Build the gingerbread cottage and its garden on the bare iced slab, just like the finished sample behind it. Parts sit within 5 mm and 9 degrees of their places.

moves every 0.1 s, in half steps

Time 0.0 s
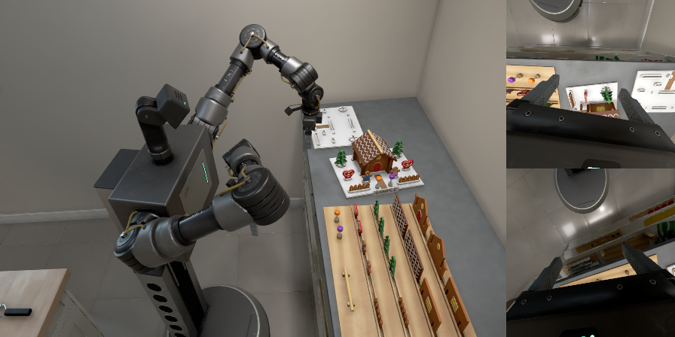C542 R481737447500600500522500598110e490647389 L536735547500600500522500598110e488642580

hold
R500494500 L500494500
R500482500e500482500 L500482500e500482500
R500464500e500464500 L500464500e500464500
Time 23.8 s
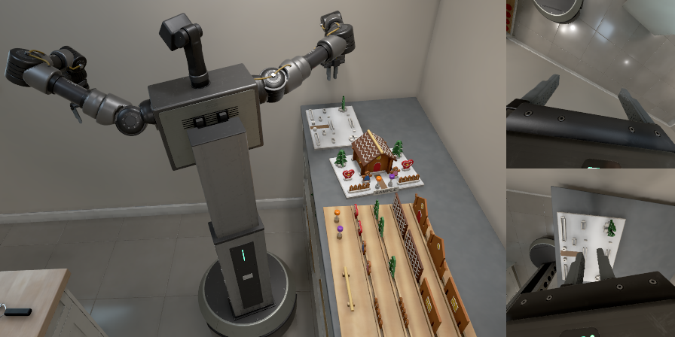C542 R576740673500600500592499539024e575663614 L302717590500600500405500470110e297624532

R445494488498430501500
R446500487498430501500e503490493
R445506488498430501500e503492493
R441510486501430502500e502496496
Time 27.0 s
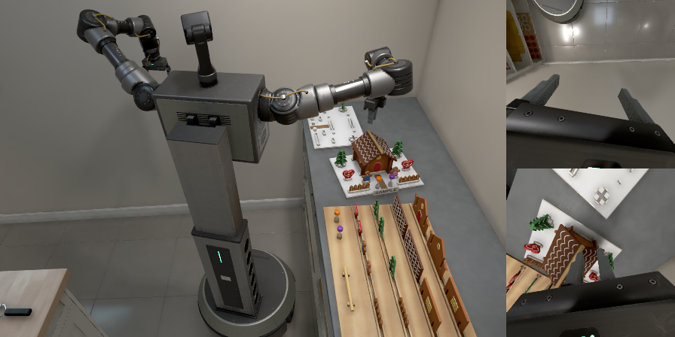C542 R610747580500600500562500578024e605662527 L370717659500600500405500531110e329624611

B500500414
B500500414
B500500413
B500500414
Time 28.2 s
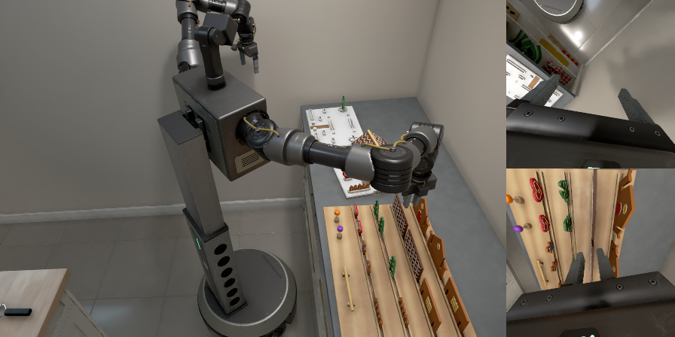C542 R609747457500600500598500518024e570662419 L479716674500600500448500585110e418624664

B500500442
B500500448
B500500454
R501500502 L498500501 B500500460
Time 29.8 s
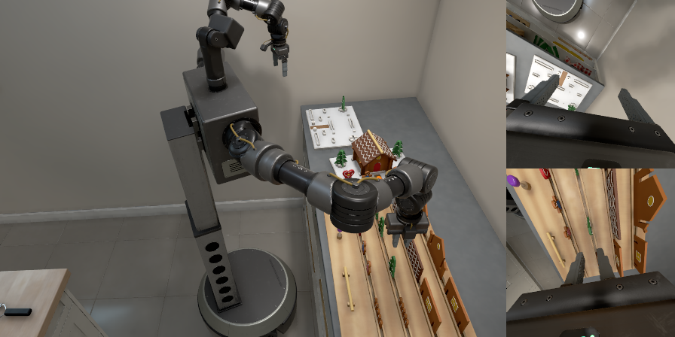C542 R591748421500600500600500495024e541662391 L513716662500600500469500595110e454624666

R502548503
R502564503
R504572502500498500500
R503572501
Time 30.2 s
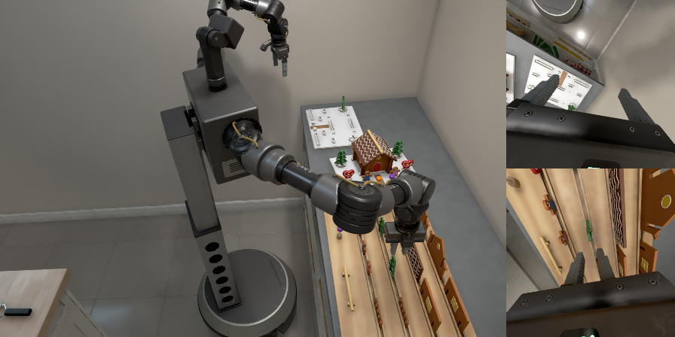C542 R591759422500600500600500496024e544666393 L513716662500600500469500595110e454624666

R503558501e510528505
R501540502e506522501
R501520502e502512499
hold
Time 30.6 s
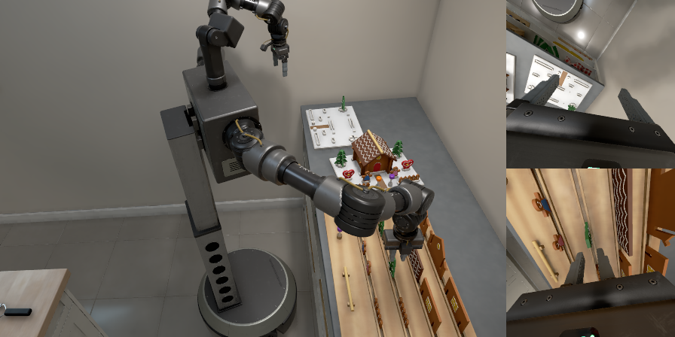C542 R592768422500600500600500496024e546670394 L513717662500600500469500595110e455624666

hold
hold
hold
R497516499
R497534499e503526501
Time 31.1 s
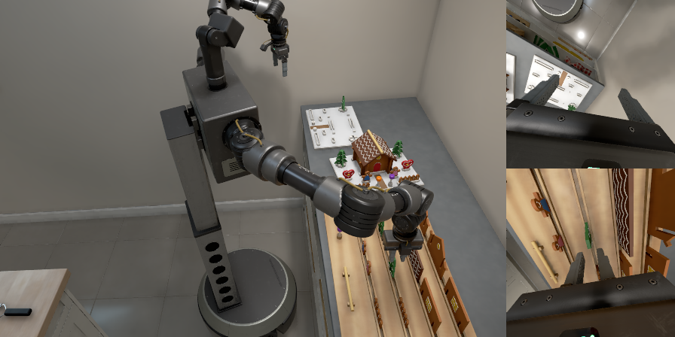C542 R591770422500600500600500496024e546671394 L513716662500600500469500595110e455624666

R497554499
R500560500
R500554500
R500542500
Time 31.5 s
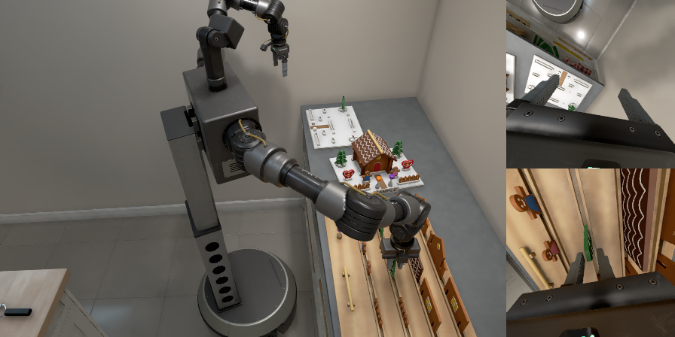C542 R591780422500600500600500496024e548677396 L513716662500600500469500595110e454624666

R500522500
R500508500
hold
R500500500500500500493
R500500500
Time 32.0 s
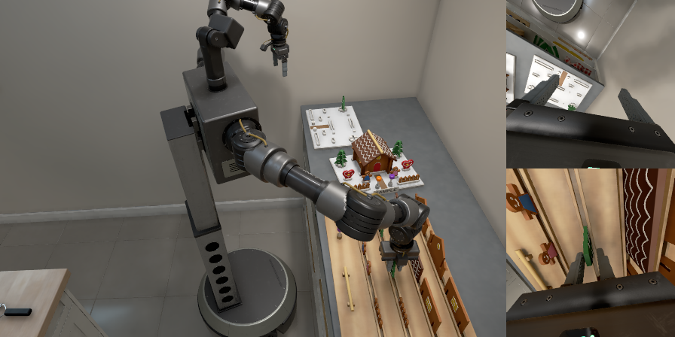C542 R591783422500600500600500496024e548678397 L513716662500600500469500595110e454624666

hold
R500500500500500500493
hold
R498498501500500500497
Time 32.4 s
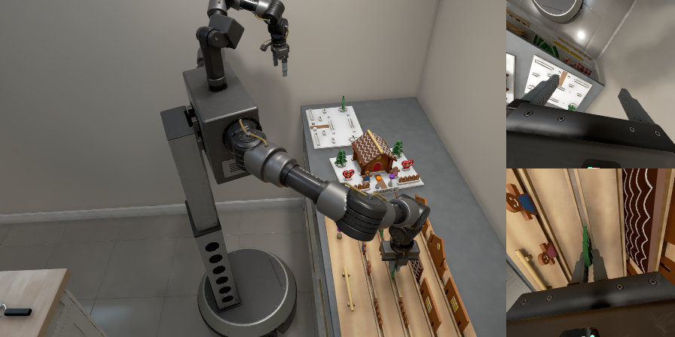C542 R592783422500600500600500496010e548678397 L513716662500600500469500595110e454624666

hold
R500500500500500500497
hold
hold
hold
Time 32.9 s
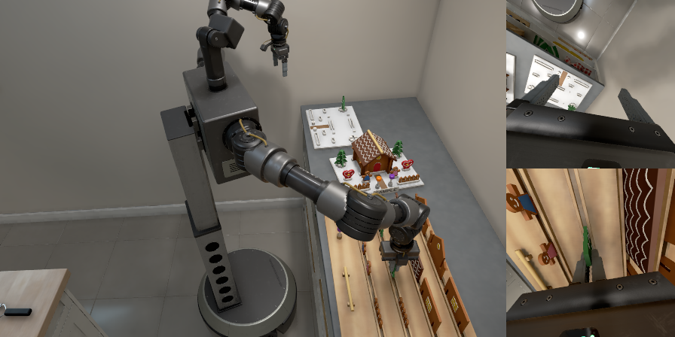C542 R591783422500600500600500496007e548678397 L513716662500600500469500595110e454624666

hold
R500482500
R499462498
R502442496500504500500
R503434491500510500500
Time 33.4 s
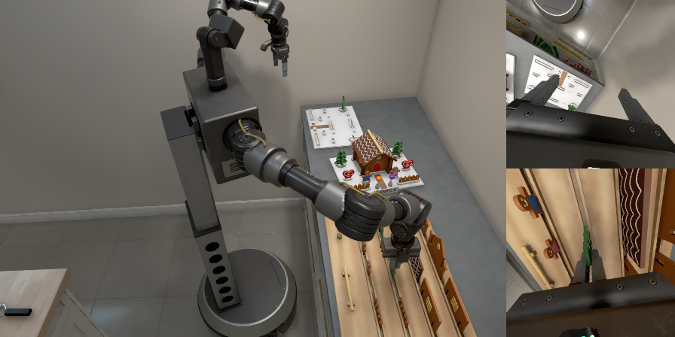C542 R592777422500600500600500495007e547676395 L513717662500600500469500595110e454624666

R510436482500528500500
R513444475500546500500
R516450473500562500500
R516456473500568500500
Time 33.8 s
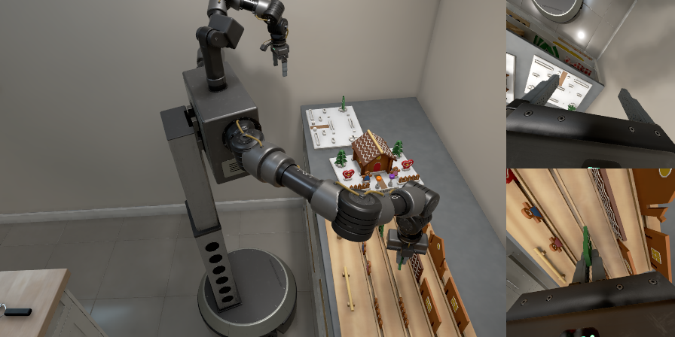C542 R594765417500600500595500468007e544672392 L513716662500600500469500595110e454624666

R516460473500570500500
R514462474498568501500e499486498
R515460476498570501500e501482502
R514460477500568500500e502484503
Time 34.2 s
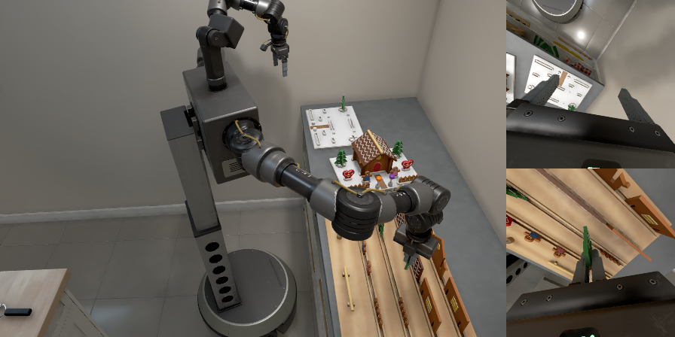C542 R597757412500600500569500428007e543669392 L513716662500600500469500595110e455624666

R513460475500570500500e497482499
R514458474500570500500e499474503
R515460471500566500500e505472508
R516456473500560500500e504476507
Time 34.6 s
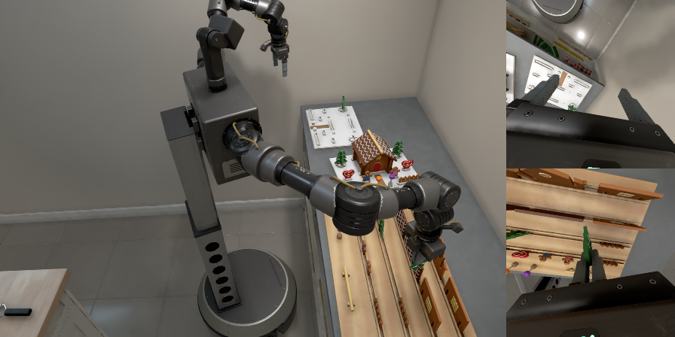C542 R600749407500600500528500404007e543665392 L513716662500600500469500595110e454624666

R514462477500546500500e504480507
R510470482498532501500e504484507
R507482488e503490505
R502494496500506500500e501496502
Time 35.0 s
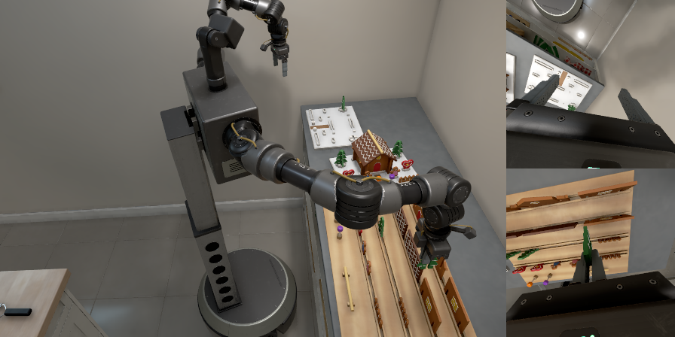C542 R602743403500600500503500400007e544662394 L513716662500600500469500595110e454624666

R499500498
hold
hold
R500500500
hold
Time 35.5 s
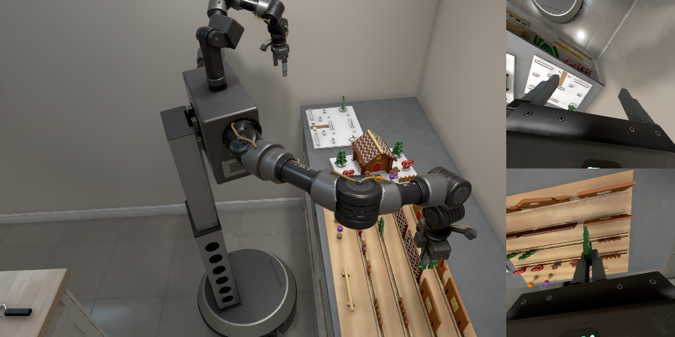C542 R602743403500600500503500400007e544662393 L513716662500600500469500595110e454624666

B500500503
B500500510
B500500518
B500500525
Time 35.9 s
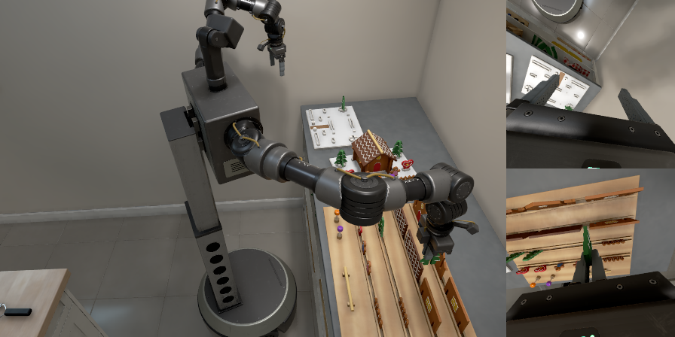C542 R606743408500600500506501400007e547662396 L508716664500600500465500594110e451624666

R500498504 L498500504 B500500532
B500500539
L497500502 B500500546
B500500552
